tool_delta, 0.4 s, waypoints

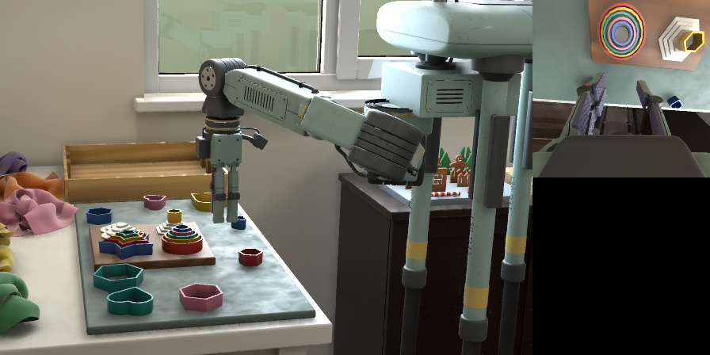R -75 444 1536, -1 100 0, -32 -1 95, 51. Base. Camera 547, 1 24 97, 100 -2 0

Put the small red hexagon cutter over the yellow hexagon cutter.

R464441529501499530500
